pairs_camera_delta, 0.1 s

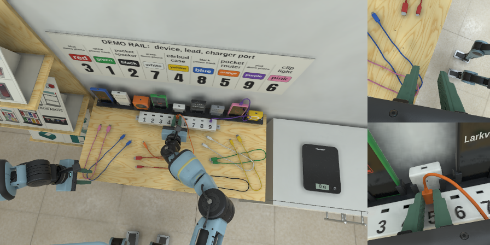R -30 -18 1128, 11 -72 68, 99 11 -5, 15. L -384 218 944, 41 26 87, 2 95 -30, 30. Base. Camera 1123, 0 -30 -95

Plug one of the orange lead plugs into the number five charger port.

R: position x=+0 y=+0 z=+0 rotation rx=-0.6 ry=+0.0 rz=-0.2 grip=-15 | L: position x=+0 y=+0 z=+0 | base forward=+0 left=+0 turn_left=+0.0
